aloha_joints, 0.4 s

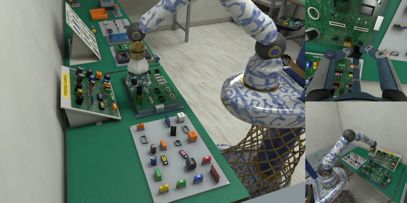R joints 11 40 7 86 -4 53 -84, 583 -61 107, 0 2 -100, 18 98 2, 20, tips 0 -16 146, 16 9 146, -17 10 146. Torso joints 535. Base. Camera 632 792 697, -10 -78 -62, -99 14 -2
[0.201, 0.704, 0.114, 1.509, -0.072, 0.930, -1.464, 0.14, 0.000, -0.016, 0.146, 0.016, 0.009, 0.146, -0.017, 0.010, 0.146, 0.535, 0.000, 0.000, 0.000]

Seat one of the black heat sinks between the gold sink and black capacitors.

[0.345, 0.768, 0.175, 1.410, -0.124, 0.973, -1.810, 0.04, 0.000, -0.013, 0.145, 0.007, 0.006, 0.142, -0.008, 0.007, 0.143, 0.535, 0.000, 0.000, 0.000]
